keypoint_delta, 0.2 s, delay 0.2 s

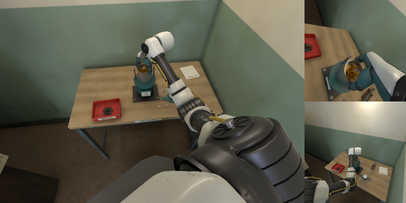R -42 523 599, -1 100 -2, -72 0 70, 75, tips 16 5 125, 23 98 127, 6 92 126, -10 43 56, -22 42 51. Base. Head -36 54. Camera 732, 0 81 59, 100 0 0

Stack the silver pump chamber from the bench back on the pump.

R500500500504500496497500503t500496500i500502500m500503500r500500500l501499500 B500500500
